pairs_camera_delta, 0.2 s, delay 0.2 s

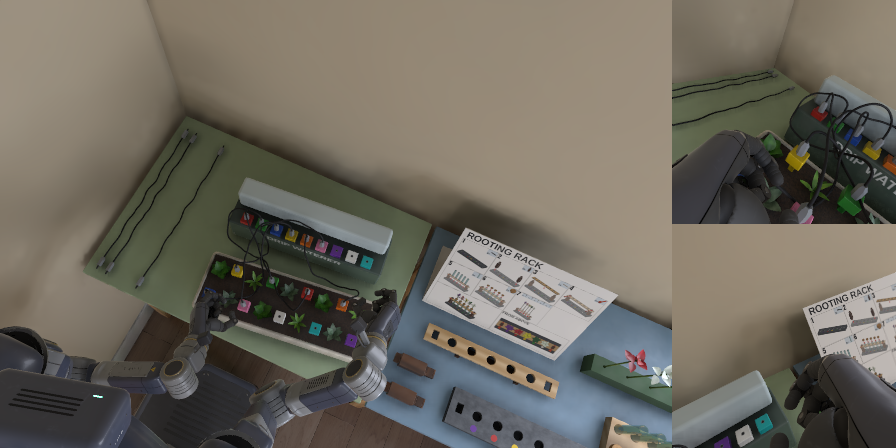R 77 169 1205, -38 -40 83, 90 -38 22, 13, tips 17 27 106, 17 67 108, 7 43 74, -10 40 66, -21 39 59. L -270 211 1301, 64 -15 76, 57 75 -33, 14, tips 17 -27 107, 17 -67 108, 6 -44 75, -10 -41 64, -21 -39 59. Base. Camera 1477, 8 -35 -93

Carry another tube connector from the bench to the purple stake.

R: position x=+0 y=+0 z=+0 grip=+1 thumb thumb_x=+0 thumb_y=+0 thumb_z=+0 index index_x=+0 index_y=-1 index_z=+0 middle middle_x=+0 middle_y=+0 middle_z=+0 ring ring_x=+0 ring_y=+0 ring_z=+0 little little_x=+0 little_y=+0 little_z=+0 | L: position x=-54 y=+6 z=-51 rotation rx=-0.7 ry=-3.3 rz=+1.3 grip=-1 thumb thumb_x=+0 thumb_y=+0 thumb_z=+0 index index_x=+0 index_y=+1 index_z=+0 middle middle_x=+0 middle_y=+0 middle_z=-1 ring ring_x=+0 ring_y=+0 ring_z=+1 little little_x=+0 little_y=+0 little_z=+1 | base forward=+0 left=+0 turn_left=+0.0
